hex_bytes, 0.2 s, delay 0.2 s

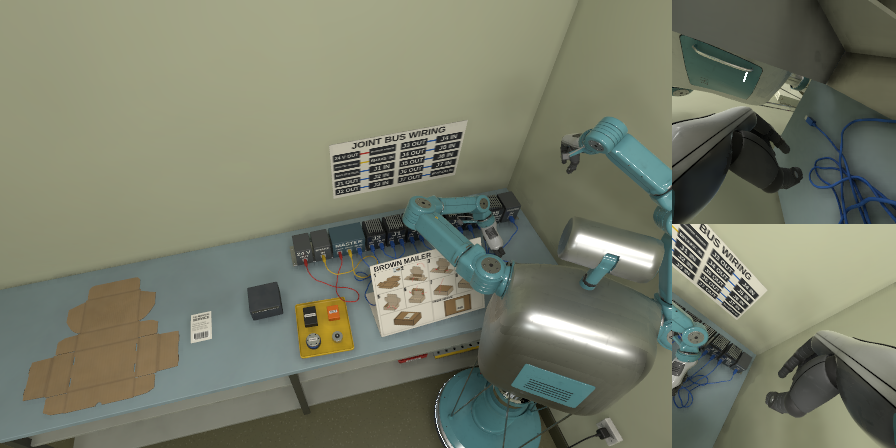R 638 883 915, 16 99 0, -1 0 100, 14, tips 15 26 124, 15 67 126, 7 43 74. L 556 1361 946, 41 91 9, -26 2 97, 14, tips 16 -26 124, 15 -68 125, 6 -44 74. Base. Camera 1492, -4 78 63, 100 5 0

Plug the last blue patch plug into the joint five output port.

800800800800800800D918008008008008008008008008007E16D28918F387EABCDA5800800800800800800800800800800800800
